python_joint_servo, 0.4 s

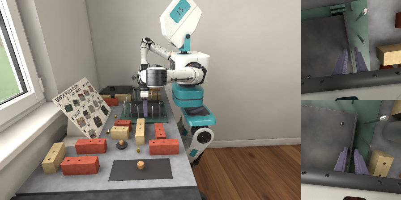R joints 120 17 -122 120 -73 58 90, 339 -62 39, 1 -1 -100, -1 -100 1, 22. L joints 102 44 -105 128 93 -79 82, 340 152 41, 0 0 -100, 1 100 0, 22. Torso joints 356. Base. Camera 321 1106 521, -1 -93 -37, -100 3 -3
right.servo_j([2.101, 0.301, -2.137, 2.094, -1.278, 1.016, 1.571])
right.gripper.move(0.022)
left.servo_j([1.784, 0.764, -1.841, 2.232, 1.618, -1.383, 1.433])
left.gripper.move(0.022)
torso.move(0.356)
base.move(0.000, 0.000, 0.000)

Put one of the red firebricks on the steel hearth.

right.servo_j([2.194, 0.390, -2.051, 2.091, -1.147, 1.140, 1.474])
left.servo_j([1.897, 0.790, -1.761, 2.231, 1.778, -1.469, 1.399])
left.gripper.move(0.051)
